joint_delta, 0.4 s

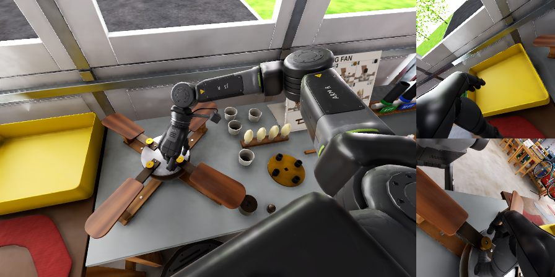R joints 83 38 -103 93 -59 63 97, 381 -100 112, 0 -1 -100, -58 82 0, 22, tips 16 21 107, 17 72 108, 7 43 74, -10 41 64, -22 40 58. L joints 121 77 -109 116 77 -68 42, 447 352 325, 0 0 -100, -100 0 0, 96, tips 15 12 123, 21 -106 124, 4 -106 125, -13 -107 122, -28 -104 102. Torso joints 359. Base. Head -28 52. Camera 61 -34 643, 54 -29 -79, -47 -88 0

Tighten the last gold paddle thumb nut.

R532456524468528618413501t499500500i501500500m500500500r500499501l500499502 L500500500500500500500500 B500500500 E501500
